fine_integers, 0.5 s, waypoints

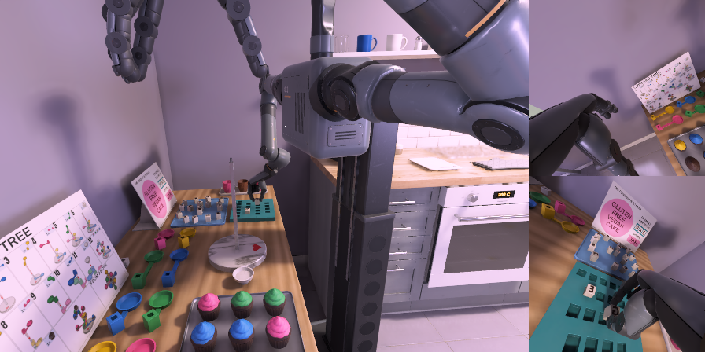R 177 -365 67, 1 0 -100, 87 -50 1, 6, tips 17 30 123, 25 61 124, 6 45 64, -14 43 57. L 391 464 571, 0 0 -100, -100 0 0, 96, tips 17 13 122, 29 -106 123, 6 -107 125, -18 -107 121. Base. Camera 395 752 549, -21 -93 -31, -97 23 -3
17680,-36481,6673,27159,15667,104,614,1692,3025,12347,2476,6078,12431,560,4502,6362,-1355,4273,5651,39051,46373,57113,22209,-22216,10,9600,1687,1269,12194,2906,-10602,12347,560,-10694,12458,-1799,-10700,12100,0,0,0

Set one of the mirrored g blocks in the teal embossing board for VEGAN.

17638,-36537,5347,27149,15661,83,0,1876,4091,12056,2379,5015,12050,560,4457,6387,-1344,4277,5643,39110,46368,57087,22209,-22218,12,9600,1687,1269,12194,2906,-10602,12347,560,-10694,12458,-1799,-10700,12100,2,-2,1
